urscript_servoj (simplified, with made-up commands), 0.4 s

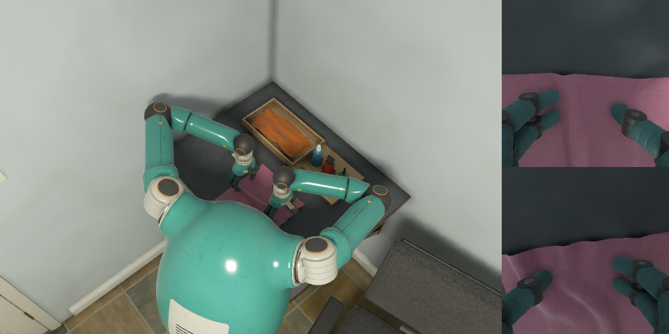R joints 87 40 -74 125 -106 90 130, 323 -34 32, -2 1 -100, -89 46 2, 60, tips 0 -42 146, 12 35 147, -12 35 147. L joints 94 60 -84 122 -99 77 56, 389 138 33, -2 1 -100, 89 -46 -2, 51, tips 0 35 145, 12 -34 147, -12 -33 147. Torso joints 433. Base. Camera -445 -296 1550, 50 24 -83, 41 -91 -2
right: servoj([1.5154, 0.6963, -1.2989, 2.1793, -1.8532, 1.5694, 2.2733])
right: rq_move(133)
right: set_thumb([0.000, -0.042, 0.146])
right: set_index([0.012, 0.035, 0.147])
right: set_middle([-0.012, 0.035, 0.147])
left: servoj([1.6414, 1.0440, -1.4728, 2.1253, -1.7211, 1.3355, 0.9796])
left: rq_move(152)
left: set_thumb([0.000, 0.035, 0.145])
left: set_index([0.012, -0.034, 0.147])
left: set_middle([-0.012, -0.033, 0.147])
set_torso([0.433])
set_base([0.000, 0.000, 0.0000])

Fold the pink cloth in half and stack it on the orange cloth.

right: servoj([1.5103, 0.6944, -1.3043, 2.1745, -1.8614, 1.5658, 2.2698])
right: rq_move(162)
right: set_thumb([0.000, -0.036, 0.146])
right: set_index([0.012, 0.032, 0.147])
right: set_middle([-0.012, 0.032, 0.147])
left: servoj([1.6335, 1.0395, -1.4768, 2.1202, -1.7310, 1.3307, 0.9791])
left: rq_move(151)
left: set_middle([-0.012, -0.034, 0.147])
set_base([0.000, 0.000, -0.0002])
